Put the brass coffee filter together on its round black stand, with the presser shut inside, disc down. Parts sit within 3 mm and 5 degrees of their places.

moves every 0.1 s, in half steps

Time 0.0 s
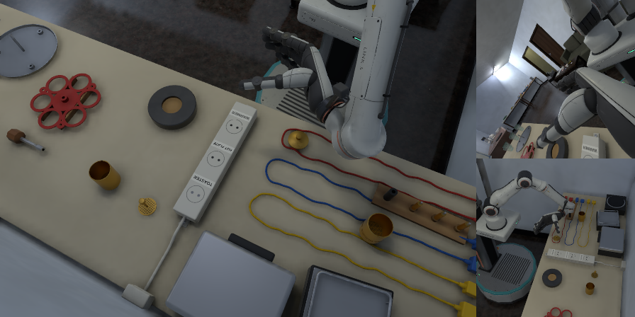C565 R509655383406508533533502594136t521485675i530648677m506649678r482650673l460647646e569584406

R500498503
hold
Ri501500500m501500500r500485502l500497502
Ri503500500m502500500r501441491l502469509
Ri503500500m503500500r502417458l509424494
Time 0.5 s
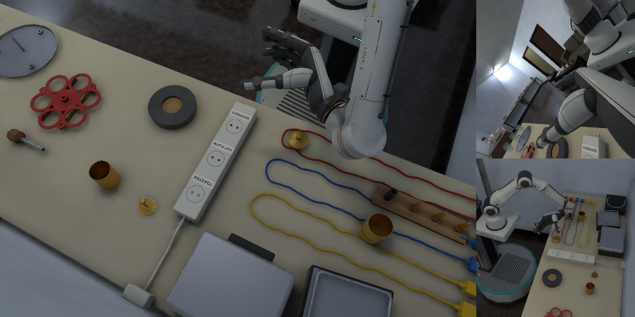C565 R509655383406508533533502594136t521485675i532648677m507649678r483605669l462624654e569584406

Rr503432425l510415454
Rr502471436l506448436
Rr501495468l501487452
Rl500501483
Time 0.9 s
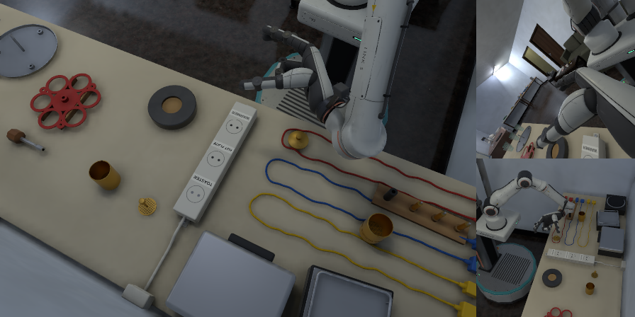C565 R510655383406508533533502594136t521484675i533648677m509649678r485557596l469554590e569584406

Ri501498501r501500497l501502492
R496490502500498497500t500506501i501491501m500494500
R493478502501496496500t500511502i500486501m500488500
R476470495501490493500t500512501i500489500m500488500
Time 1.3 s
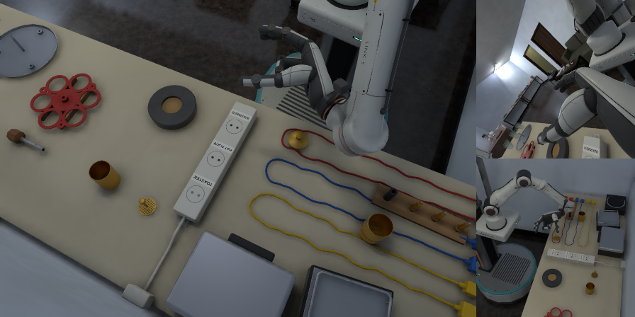C565 R508652383405510530531501595124t521493677i534636678m509640678r486557594l470556585e569582408

R452470482501486487500t500512500i500490500m500488500
R431480472502482483500t500510500i500489500m500488500
R415494466504478480500t500511500i500489500m500488500
R410506464503476479500t500511500i500490500m500488500
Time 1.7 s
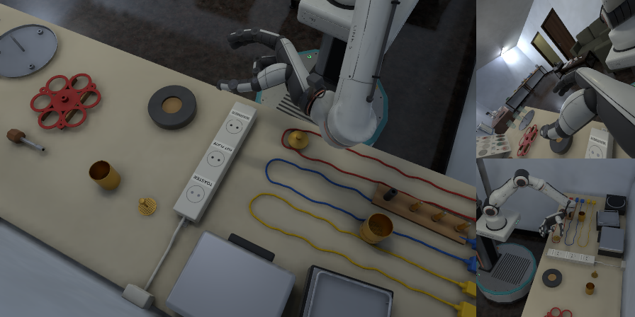C565 R492650375404523517517496599095t522507677i534622678m509625678r486557594l470556585e566579411

R410512464503476479500t500510500i500489500m500488500
R411518462503474479500t500510500i500496500m500489500
R411522462503474479500t500509500i500496500m500495500
R412526464504474477500t500503500i500497500m500497500
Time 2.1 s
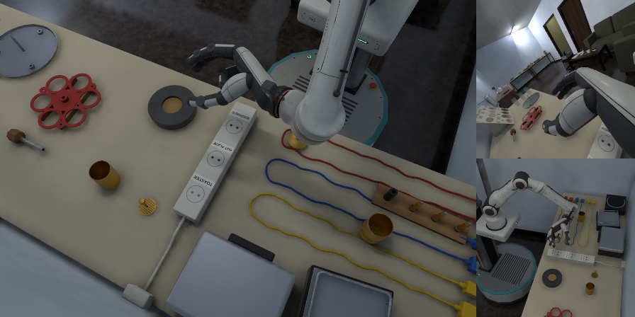C565 R472655365407538501498492600073t522519677i534615678m509613678r486557594l470556585e560579413

R411530465504474477500t500503500
R410532464501474477500m500497500l500500499
R412532464501474477500t500508499i500496499m500495499r499501496l500500497
R414534465504472477500t500501500i500499500m500501500r499500500l500499500
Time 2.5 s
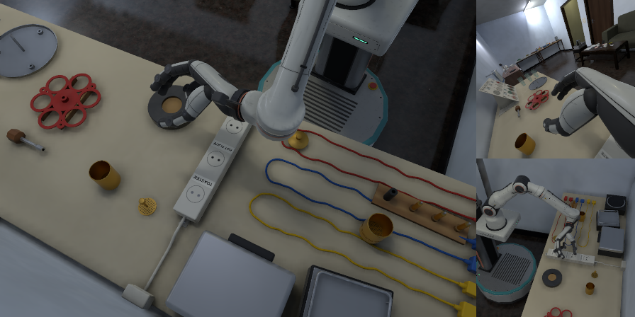C565 R453663356416553486479492597064t522524676i533610678m509609677r486557592l470556583e552581413

R414538465504472477500t500498500i500501500m500502500r500500501l500500501
R414540465503474479500
R415544463503474479500
R418546466501474477500
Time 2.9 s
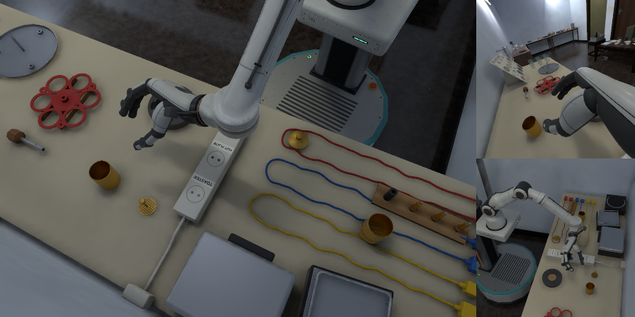C565 R434674346430566474460494591070t521521677i534612678m509612678r486557594l469556585e543587413

R424548469503474479500
R434548472503478481500
R450544478502482486500
R466532487501486490500
